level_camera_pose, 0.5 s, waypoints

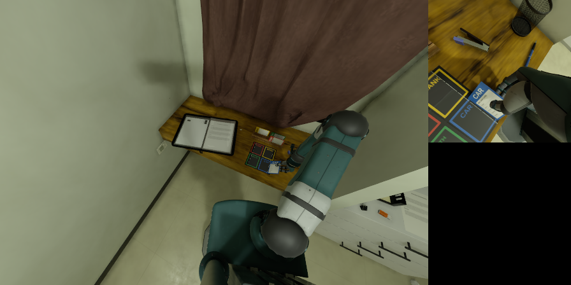R 435 883 411, -49 80 33, 74 59 -32, 13, tips 15 33 124, 21 61 125, 4 61 125. Base. Camera 1734, 0 82 57, 100 0 0
R609721353451580533574559468013t500500500i500500500m500500500 B500500500

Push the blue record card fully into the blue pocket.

R609723353447580528573560467019t500496500i500504500m500504500
